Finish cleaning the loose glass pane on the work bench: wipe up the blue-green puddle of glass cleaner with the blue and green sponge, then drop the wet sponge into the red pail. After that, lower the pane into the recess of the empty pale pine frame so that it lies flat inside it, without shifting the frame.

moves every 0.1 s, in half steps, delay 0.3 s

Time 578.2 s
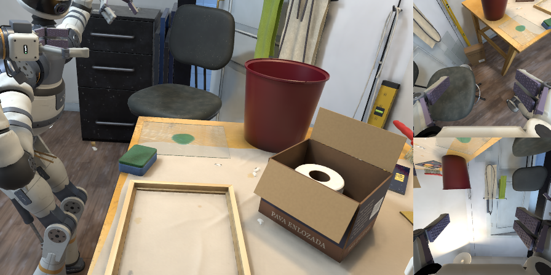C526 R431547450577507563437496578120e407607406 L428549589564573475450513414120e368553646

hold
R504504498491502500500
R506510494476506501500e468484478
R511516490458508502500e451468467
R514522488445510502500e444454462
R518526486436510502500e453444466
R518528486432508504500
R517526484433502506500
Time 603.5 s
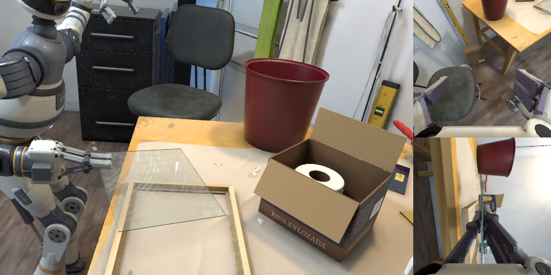C526 R455601408599508514508400499002e332589412 L428549589564573475450513414120e368553646

R504502460497530499500
R502502470497520499500
hold
R501498497499502498500
hold
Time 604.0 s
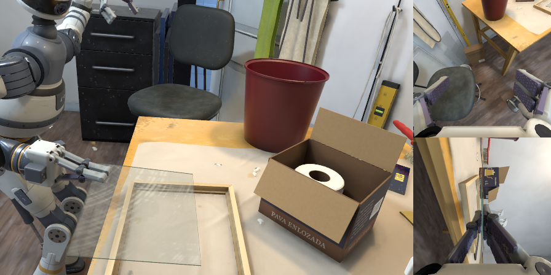C526 R456602397599509485509400498002e332589412 L428549589564573475450513414120e368553646

hold
R498498501496500497500
hold
R500502500
R501512502
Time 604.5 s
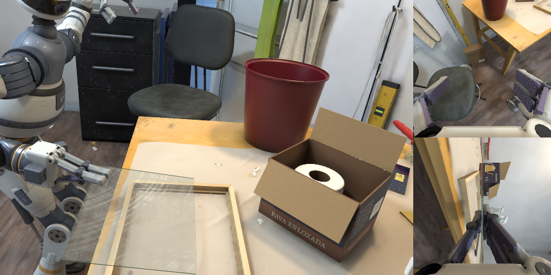C526 R456602397598509484509400498002e333589412 L428549589564573475450513414120e368553646

R501516502
R500514500
R501510497
R500510496497500499500
R499510498495500498500
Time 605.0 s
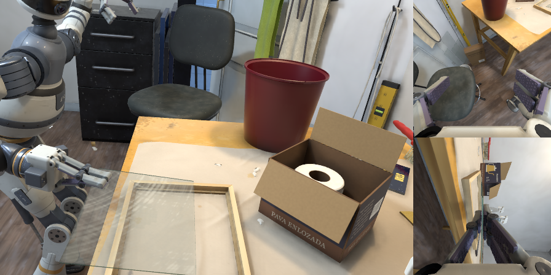C526 R456604397598509484508400499002e333592412 L428549589564573475450513414120e368553646

R500512500
R498514501495500498500
R498514501495500496500
R498510501
R500506500
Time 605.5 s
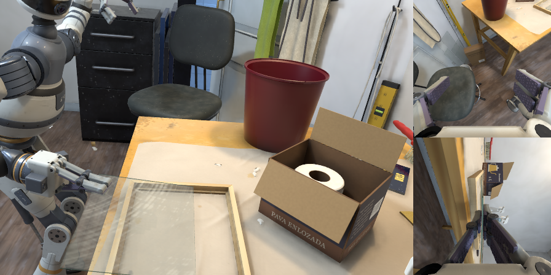C526 R456608396598508484508400501002e333595413 L428549589564573475450513414120e368553646

hold
hold
hold
R500498500498500501510
R500498500498500501508
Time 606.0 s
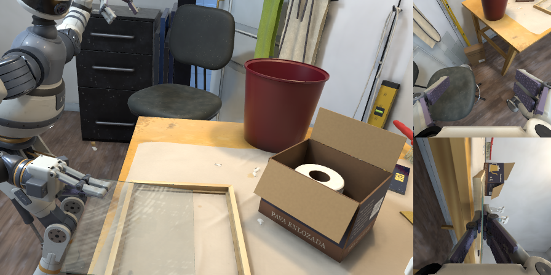C526 R456610396598507484507400502002e333598415 L428549589564573475450513414120e368553646

R500498500499500498500
hold
hold
hold
hold
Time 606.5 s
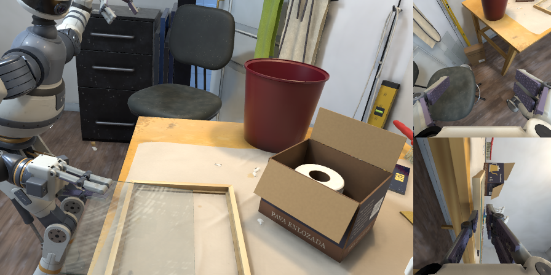C526 R456609396598507484507400502016e333598415 L428549589564573475450513414120e368553646

Re497512506
hold
Re502518508
hold
Re500518509
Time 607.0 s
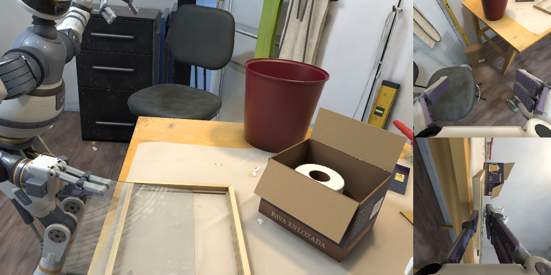C526 R456609396598507484507400502014e333600415 L428549589563573475450513414120e368553646

Re499522512
Re504524512
Re504524512
Re501528515
Re505534518
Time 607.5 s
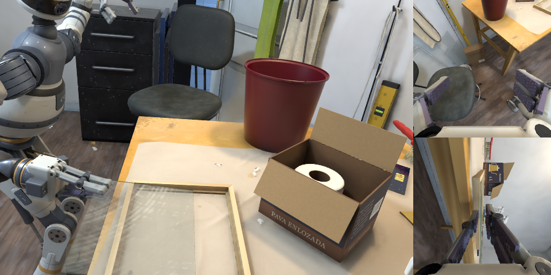C526 R456609396598507484507400502014e333605418 L428549589563573475450513414120e368553646

R500500500e509544525
Re516560535
R488498495e502538530
R464498487
R447496476e448442505
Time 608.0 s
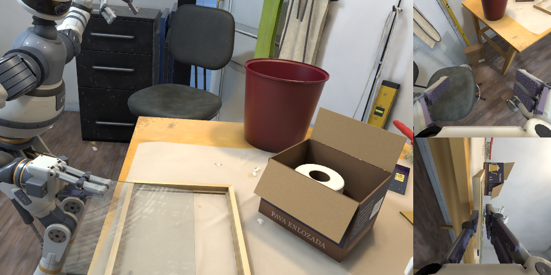C526 R456609396598506484507400502014e335615424 L428548589564573475450514414120e368553646

R446496474e463484529
R460482476503502501500e483506527
R480462479510504502500
R502450478521508505500e496450463
R520450478532512506500
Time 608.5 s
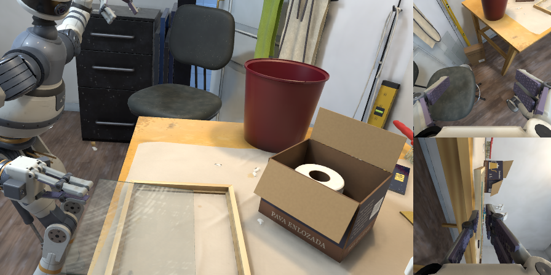C526 R445607392598507484508400501014e328612429 L428548589564573475450513414120e368553646

R532458479540514508500
R542476480546518510500
R551494485550522510500
R556502486552522509500
R557504488552522509500
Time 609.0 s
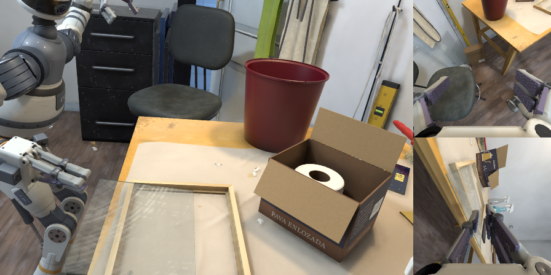C526 R450597386596519478513405472014e334606418 L428549589564573475450513414120e368553646

R555504489551522511500
R556506491551522511500e577470448
R558510490551520511500e572460453
R559514491551520511500
R561516491553520510500
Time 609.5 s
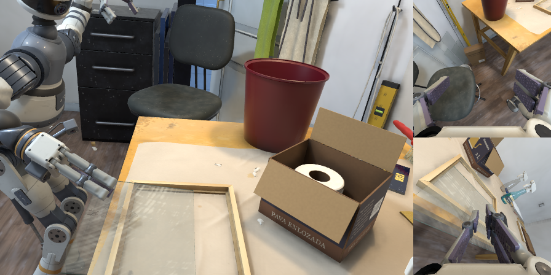C526 R465598383589539474511429431014e354606405 L428549589564573475450513414120e368553646

R557520492549518511500
R548516493541516510500
R534510496531512506500
R517506498
R504502500504502500500
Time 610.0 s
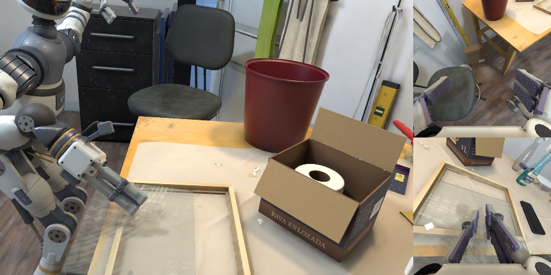C526 R479602381580556481502465406014e371595396 L428549589564573475450513414120e368553646

R500500500500500500500
hold
hold
R500506500
R500512500
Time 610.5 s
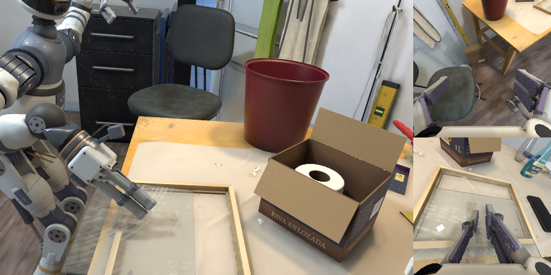C526 R481602380579559483500472404014e373593396 L428549589564573475450513414120e368553646

R500518500
R502518499
R511514499
R523506501
R533504503
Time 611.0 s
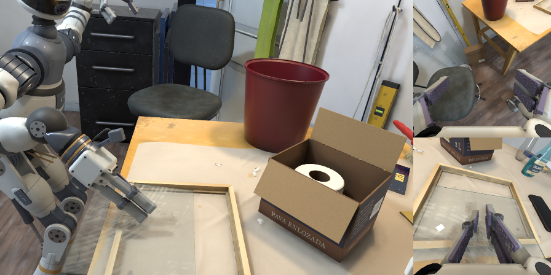C526 R482605380579559483500472404014e373594396 L428549589564573475450513414120e368553646

R538504503
R538504503
R538504503
R537504501
R535504502
